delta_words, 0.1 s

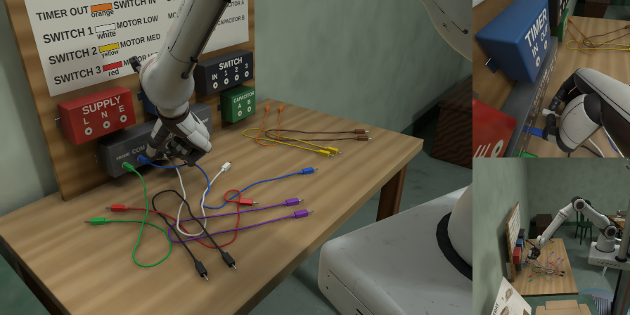R -194 452 836, -55 82 17, 66 30 69, 0, tips 23 51 154, 26 79 157, 10 64 89, -14 62 79, -31 60 72. Base. Camera 497, -2 48 88, 100 4 0

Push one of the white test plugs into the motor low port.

R down 1 away 1t502510496i502489494m500500500r500500500l501500500 B500500500
